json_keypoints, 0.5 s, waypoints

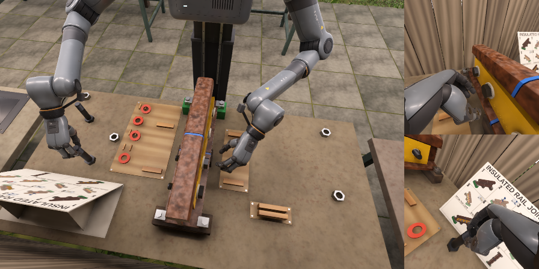R 579 -405 142, 1 0 -100, 97 26 1, 14, tips 17 32 123, 25 64 124, 6 61 124, -13 42 57. L 530 111 126, 1 -61 -79, -100 0 -1, 35, tips 17 -21 124, 26 -72 125, 6 -73 125, -13 -40 67. Base. Camera 840 87 795, -51 -8 -86, -15 99 0
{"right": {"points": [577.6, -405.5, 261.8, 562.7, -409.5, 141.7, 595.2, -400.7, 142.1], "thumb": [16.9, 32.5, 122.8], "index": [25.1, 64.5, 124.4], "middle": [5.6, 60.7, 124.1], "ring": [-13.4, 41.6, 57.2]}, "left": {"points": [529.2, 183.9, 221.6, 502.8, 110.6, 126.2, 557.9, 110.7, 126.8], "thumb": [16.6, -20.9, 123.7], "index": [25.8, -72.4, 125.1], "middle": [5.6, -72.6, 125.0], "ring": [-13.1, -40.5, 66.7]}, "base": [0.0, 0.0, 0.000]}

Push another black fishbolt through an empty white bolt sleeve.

{"right": {"points": [570.2, -356.8, 298.0, 561.5, -354.7, 177.9, 581.0, -350.1, 178.2], "thumb": [20.7, 59.7, 111.0], "index": [24.1, 49.8, 119.6], "middle": [5.6, 47.3, 117.6], "ring": [-13.4, 42.2, 56.7]}, "left": {"points": [529.8, 195.9, 245.4, 492.1, 103.9, 168.6, 564.8, 113.2, 157.6], "thumb": [16.6, -11.6, 123.7], "index": [26.8, -82.4, 125.1], "middle": [5.6, -81.6, 125.0], "ring": [-13.3, -40.6, 66.2]}}
